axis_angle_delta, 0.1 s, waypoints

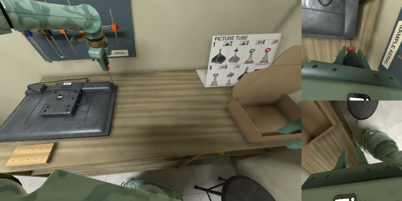R 354 -329 968, 0 1 -100, -100 0 0, 30. L 612 337 921, 13 12 -98, 98 13 15, 35. Base. Head 11 53. Camera 183 14 1260, 59 12 -80, 20 -98 0

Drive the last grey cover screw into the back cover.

right position: 0.1 0.1 0.0; rotation: 0.75 0.15 0.64 0.3
left position: 0.2 0.1 -0.6; rotation: 0.11 0.04 -0.99 41.9; gripper: 0.0
base: 0.0 0.0 0.0
head: -0.3 -0.5
